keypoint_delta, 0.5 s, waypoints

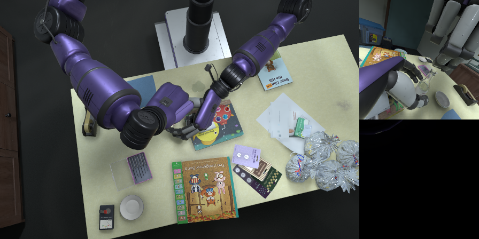R -50 923 272, 0 100 0, 54 0 84, 17, tips 27 58 218, 41 102 220, 11 101 219, -18 73 103, -38 72 94. L -31 1071 272, -85 52 -2, -3 -1 100, 70, tips 26 -35 218, 41 -130 219, 11 -131 219, -17 -70 115, -37 -69 104. Camera 1157, 0 97 25, 100 0 0

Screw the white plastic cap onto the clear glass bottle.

R503505500509499512493499487t500505499i500498499m500497499r500500500l501499501 L492501501500502486501501508t500495500i500506500m500504499r500500501l501500500
